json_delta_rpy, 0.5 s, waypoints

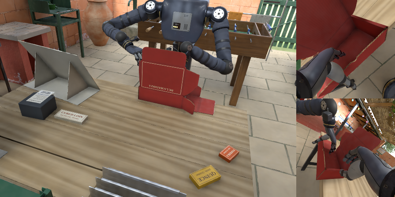R 491 -124 930, 21 41 -89, 40 79 46, 28, tips 15 25 125, 21 68 125, 4 68 126, -12 69 121, -27 71 109. L 466 68 837, -13 3 -99, -97 19 13, 96, tips 15 12 123, 21 -104 125, 4 -111 125, -12 -107 121, -28 -102 104. Base. Camera 1594 268 1422, -81 -26 -52, -33 94 5

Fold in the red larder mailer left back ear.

{"right": {"position": {"x": 8.3, "y": 48.9, "z": -7.5}, "rotation": {"roll": -17.3, "pitch": 8.4, "yaw": 4.4}, "grip": 0.70, "thumb": {"thumb_x": 0.0, "thumb_y": -19.6, "thumb_z": 0.0}, "index": {"index_x": 0.0, "index_y": 19.9, "index_z": 0.7}, "middle": {"middle_x": 0.0, "middle_y": 20.2, "middle_z": 0.2}, "ring": {"ring_x": 0.0, "ring_y": 19.4, "ring_z": 0.1}, "little": {"little_x": 0.0, "little_y": 17.6, "little_z": 0.0}}, "left": {"position": {"x": -0.3, "y": 48.7, "z": 58.3}, "rotation": {"roll": -1.9, "pitch": -5.6, "yaw": -8.2}, "thumb": {"thumb_x": 0.0, "thumb_y": 0.0, "thumb_z": 0.2}, "index": {"index_x": 0.0, "index_y": -2.0, "index_z": -0.3}, "middle": {"middle_x": 0.0, "middle_y": 3.7, "middle_z": 0.4}, "ring": {"ring_x": 0.1, "ring_y": 0.3, "ring_z": 0.7}, "little": {"little_x": -0.7, "little_y": -2.8, "little_z": -1.8}}, "base": {"forward": -0.1, "left": 0.0, "turn_left": 0.0}}
